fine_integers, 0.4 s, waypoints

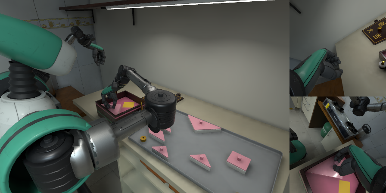R 414 157 89, 4 3 -100, -50 86 1, 13, tips 16 33 124, 24 60 125, 6 61 126, -10 42 58, -22 41 53. L 530 429 244, 1 -1 -100, -99 -17 -1, 18, tips 15 -30 124, 21 -63 125, 4 -63 125, -12 -64 121, -28 -65 109. Base. Camera 37 -533 529, 59 66 -46, 73 -68 -3
41421,15664,8874,-8054,29857,333,1268,1554,3265,12403,2363,5989,12505,646,6077,12586,-1024,4183,5774,-2174,4093,5261,52997,42876,24426,-24021,20236,-147,1825,1522,-2996,12437,2135,-6308,12529,404,-6335,12520,-1216,-6388,12136,-2755,-6533,10930,0,0,0

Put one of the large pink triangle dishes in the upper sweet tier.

41466,15608,8716,-8063,29866,313,2241,1436,2794,12378,2354,6504,12486,647,6400,12494,-1012,3985,6645,-2100,3953,5993,53030,42880,24430,-24023,20236,-148,1826,1499,-2922,12397,2137,-6293,12524,406,-6336,12524,-1214,-6329,12139,-2757,-6497,10932,-3,3,0
